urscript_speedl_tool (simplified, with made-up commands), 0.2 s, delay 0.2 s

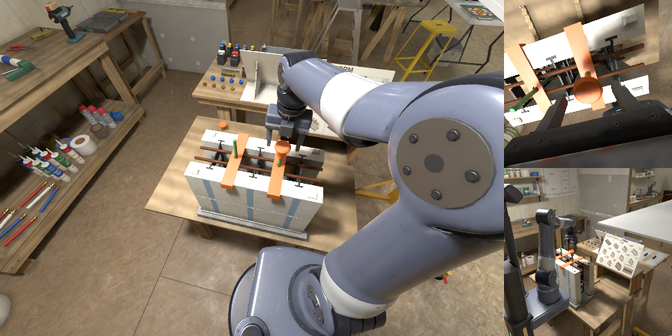R 93 448 390, 0 100 1, 97 1 -23, 75. Base. Head 13 56. Camera 908, 0 83 56, 100 0 0

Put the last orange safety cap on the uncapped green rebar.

speedl(in_tool([-0.041, -0.095, -0.051, 0.00, 0.00, 0.00]), a=5)
rq_move(81)
set_base([0.000, 0.000, 0.00])
set_head([0.00, 0.00])
